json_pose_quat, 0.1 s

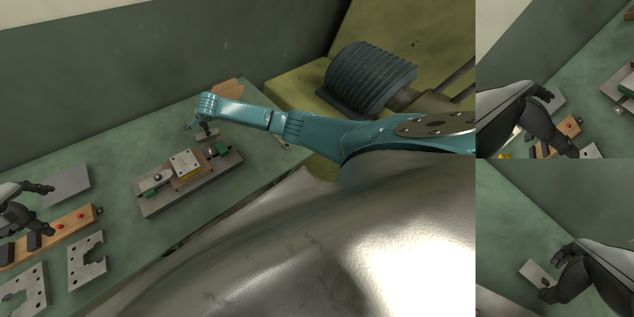R 568 -178 907, -1 -1 -100, 99 -14 -1, 53, tips 15 13 124, 24 81 125, 6 81 125. L 424 295 1051, 0 0 -100, -100 0 0, 96, tips 15 12 123, 21 -106 124, 4 -106 125. Base. Head -34 59. Camera 96 -37 1441, 42 -28 -86, -55 -83 0
{"right": {"position": [0.568, -0.178, 0.907], "rotation": [0.002, -0.754, -0.657, 0.006], "gripper": 0.053, "thumb": [0.015, 0.013, 0.124], "index": [0.024, 0.081, 0.125], "middle": [0.006, 0.081, 0.125]}, "left": {"position": [0.424, 0.295, 1.051], "rotation": [0.000, -0.707, 0.707, 0.000], "gripper": 0.096, "thumb": [0.015, 0.012, 0.123], "index": [0.021, -0.106, 0.124], "middle": [0.004, -0.106, 0.125]}, "base": [0.000, 0.000, 0.000], "head": [-0.587, 1.036]}

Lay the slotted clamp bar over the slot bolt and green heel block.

{"right": {"position": [0.570, -0.178, 0.901], "rotation": [0.000, -0.755, -0.656, 0.001]}, "left": {"position": [0.424, 0.294, 1.051]}}
